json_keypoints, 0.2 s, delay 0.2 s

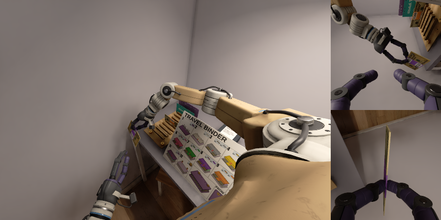R 550 -236 147, 38 48 -79, 15 81 56, 0, tips 0 -6 144, 0 5 145. L 371 -105 229, 66 -75 0, 0 0 -100, 24, tips 0 20 146, 0 -20 147. Base. Head -40 39. Camera 81 -58 668, 59 -50 -63, -65 -76 0
{"right": {"points": [505.0, -293.8, 242.0, 548.7, -244.1, 141.4, 551.6, -227.8, 152.7], "thumb": [0.0, -6.0, 144.3], "index": [0.0, 5.3, 145.4]}, "left": {"points": [291.8, -15.0, 229.2, 371.1, -105.1, 207.4, 371.1, -105.1, 251.2], "thumb": [0.0, 20.2, 145.9], "index": [0.0, -20.2, 147.0]}, "base": [0.0, 0.0, 0.000], "head": [-0.701, 0.681]}

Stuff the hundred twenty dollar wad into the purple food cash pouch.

{"right": {"points": [516.4, -280.7, 242.9, 556.2, -222.7, 145.1, 559.6, -207.3, 157.6], "thumb": [0.0, 21.9, 125.1], "index": [0.0, -35.6, 112.7]}, "left": {"points": [291.5, -15.2, 229.2, 370.8, -105.3, 207.5, 370.8, -105.2, 251.2], "thumb": [0.0, 21.0, 146.1], "index": [0.0, -20.8, 146.4]}, "base": [0.2, -0.1, 0.000], "head": [-0.699, 0.681]}
